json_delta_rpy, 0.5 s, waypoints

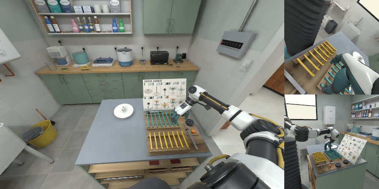R 340 -469 142, -6 -5 -100, 15 99 -6, 78, tips 15 0 124, 24 91 126, 6 94 125, -10 40 66, -21 39 59. Base. Camera 69 -44 692, 72 -34 -60, -43 -90 0

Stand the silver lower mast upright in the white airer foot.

{"arm": {"position": {"x": -67.6, "y": -42.0, "z": -43.5}, "rotation": {"roll": 5.2, "pitch": 15.2, "yaw": -9.3}, "grip": 0.37, "thumb": {"thumb_x": 0.0, "thumb_y": 22.1, "thumb_z": 0.0}, "index": {"index_x": 0.0, "index_y": -19.9, "index_z": 0.0}, "middle": {"middle_x": 0.0, "middle_y": -23.5, "middle_z": 0.1}, "ring": {"ring_x": -0.1, "ring_y": 0.2, "ring_z": 0.0}, "little": {"little_x": 0.2, "little_y": 0.0, "little_z": 0.0}}, "base": {"forward": 0.2, "left": 0.0, "turn_left": 0.0}}
